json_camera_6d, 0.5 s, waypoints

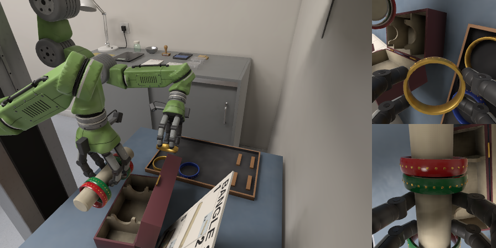R -196 125 552, 1 85 53, 94 16 -28, 32, tips 18 -24 146, 18 24 145, -18 24 145, -18 -24 146. L -57 70 708, -17 95 -27, 9 29 95, 57, tips 19 37 146, 18 -36 146, -18 -35 146, -18 35 146. Base. Camera 536, -1 -85 -53
{"right": {"position": [-0.196, 0.125, 0.552], "rotation": [0.328, -0.500, 0.801, 0.945, 0.163, -0.285], "gripper": 0.032, "thumb": [0.018, -0.024, 0.146], "index": [0.018, 0.024, 0.145], "middle": [-0.018, 0.024, 0.145], "ring": [-0.018, -0.024, 0.146]}, "left": {"position": [-0.057, 0.070, 0.708], "rotation": [-0.981, -0.140, 0.135, 0.090, 0.287, 0.954], "gripper": 0.057, "thumb": [0.019, 0.037, 0.146], "index": [0.018, -0.036, 0.146], "middle": [-0.018, -0.035, 0.146], "ring": [-0.018, 0.035, 0.146]}, "base": [0.000, 0.000, 0.000]}

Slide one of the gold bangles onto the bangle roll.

{"right": {"position": [-0.196, 0.125, 0.552], "rotation": [0.328, -0.500, 0.801, 0.945, 0.163, -0.285], "gripper": 0.018, "thumb": [0.018, 0.005, 0.133], "index": [0.018, -0.019, 0.121], "middle": [-0.018, -0.019, 0.120], "ring": [-0.018, 0.018, 0.124]}, "left": {"position": [-0.144, 0.061, 0.675], "rotation": [-0.950, -0.174, 0.259, 0.033, 0.769, 0.638], "gripper": 0.041, "thumb": [0.018, 0.024, 0.144], "index": [0.018, -0.017, 0.142], "middle": [-0.018, -0.017, 0.142], "ring": [-0.018, 0.017, 0.142]}, "base": [0.000, 0.000, 0.000]}
